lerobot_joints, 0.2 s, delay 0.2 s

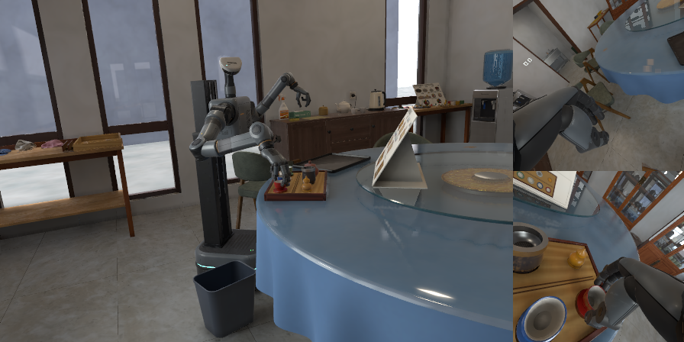R joints -9 60 20 100 39 -74 39, 474 -640 826, 0 0 -100, 74 -67 0, 49, tips 17 13 124, 26 78 125, 6 78 125, -13 42 57. L joints -17 68 60 117 80 -100 10, 375 554 1046, -1 0 -100, -99 -11 1, 22, tips 17 -28 123, 25 -66 125, 6 -66 124, -13 -40 67. Torso joints 525. Base. Camera 820 -2041 1212, -29 93 -23, 96 29 -7
{"right_j1.pos": -9.3, "right_j2.pos": 60.1, "right_j3.pos": 19.9, "right_j4.pos": 100.1, "right_j5.pos": 39.0, "right_j6.pos": -74.2, "right_j7.pos": 39.2, "right_grip.pos": 51, "right_thumb_x.pos": 16.5, "right_thumb_y.pos": 13.2, "right_thumb_z.pos": 123.6, "right_index_x.pos": 26.4, "right_index_y.pos": 78.2, "right_index_z.pos": 124.7, "right_middle_x.pos": 5.6, "right_middle_y.pos": 78.3, "right_middle_z.pos": 125.0, "right_ring_x.pos": -13.4, "right_ring_y.pos": 41.9, "right_ring_z.pos": 57.4, "left_j1.pos": -17.2, "left_j2.pos": 68.3, "left_j3.pos": 60.0, "left_j4.pos": 117.5, "left_j5.pos": 80.4, "left_j6.pos": -100.2, "left_j7.pos": 10.0, "left_grip.pos": 23, "left_thumb_x.pos": 17.0, "left_thumb_y.pos": -27.5, "left_thumb_z.pos": 123.5, "left_index_x.pos": 25.2, "left_index_y.pos": -66.0, "left_index_z.pos": 124.7, "left_middle_x.pos": 5.6, "left_middle_y.pos": -66.2, "left_middle_z.pos": 124.4, "left_ring_x.pos": -13.1, "left_ring_y.pos": -40.3, "left_ring_z.pos": 66.6, "t1.pos": 525.5, "forward.pos": 0.0, "left.pos": 0.0, "turn_left.pos": 0.0}

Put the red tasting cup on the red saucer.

{"right_j1.pos": -9.3, "right_j2.pos": 60.5, "right_j3.pos": 20.5, "right_j4.pos": 100.5, "right_j5.pos": 39.5, "right_j6.pos": -74.9, "right_j7.pos": 39.0, "right_grip.pos": 53, "right_thumb_x.pos": 16.6, "right_thumb_y.pos": 13.0, "right_thumb_z.pos": 123.6, "right_index_x.pos": 26.2, "right_index_y.pos": 79.7, "right_index_z.pos": 124.7, "right_middle_x.pos": 5.6, "right_middle_y.pos": 79.6, "right_middle_z.pos": 125.0, "right_ring_x.pos": -13.3, "right_ring_y.pos": 40.2, "right_ring_z.pos": 65.0, "left_j1.pos": -17.2, "left_j2.pos": 68.3, "left_j3.pos": 60.0, "left_j4.pos": 117.5, "left_j5.pos": 80.4, "left_j6.pos": -100.2, "left_j7.pos": 10.0, "left_grip.pos": 23, "left_thumb_x.pos": 16.9, "left_thumb_y.pos": -27.7, "left_thumb_z.pos": 123.5, "left_index_x.pos": 25.3, "left_index_y.pos": -66.0, "left_index_z.pos": 124.7, "left_middle_x.pos": 5.6, "left_middle_y.pos": -66.6, "left_middle_z.pos": 124.1, "left_ring_x.pos": -13.3, "left_ring_y.pos": -40.2, "left_ring_z.pos": 66.7, "t1.pos": 525.6, "forward.pos": 0.2, "left.pos": 0.0, "turn_left.pos": 0.0}
